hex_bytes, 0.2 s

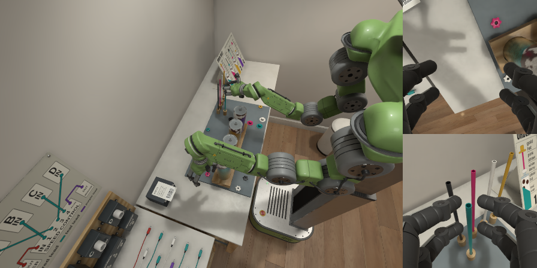R 97 752 886, -50 47 73, 82 0 57, 17, tips 18 -17 146, 18 17 147, -18 17 146, -18 -16 147. L -57 780 337, 0 100 0, 74 0 68, 76, tips 18 46 146, 18 -46 147, -18 -46 146, -18 46 147. Base. Camera 1022, -7 81 58, 100 8 0

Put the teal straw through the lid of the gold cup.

7947FA841800800800DC780080080080080080080080080080080080080080080080080080063E800800800800800800800800800800800800800800800
